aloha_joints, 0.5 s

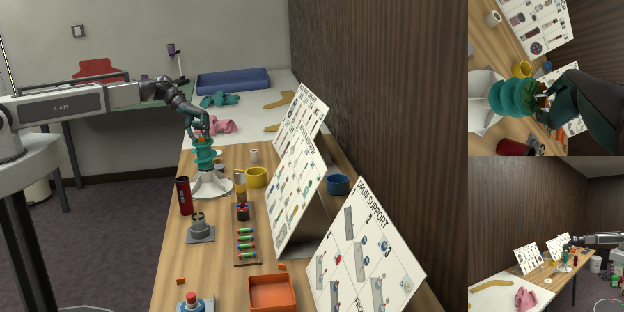R joints -54 86 96 -44 -67 32, 526 440 975, 22 -42 -88, 91 41 3, 12, tips 15 25 122, 15 70 123, 7 33 78, -8 29 71, -18 30 64. Torso joints 696. Base. Camera 1253 -1065 1555, -35 86 -37, 94 33 -10
[-0.942, 1.503, 0.096, -0.765, -1.163, 0.553, 0.13, 0.015, 0.025, 0.122, 0.015, 0.070, 0.123, 0.007, 0.033, 0.078, -0.008, 0.029, 0.071, -0.018, 0.030, 0.064, 0.696, 0.000, 0.000, 0.000]

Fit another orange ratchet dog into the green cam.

[-0.932, 1.542, 0.090, -0.746, -1.181, 0.519, 0.15, 0.015, 0.023, 0.122, 0.015, 0.071, 0.123, 0.006, 0.036, 0.086, -0.009, 0.031, 0.078, -0.018, 0.032, 0.070, 0.696, 0.000, 0.000, 0.000]
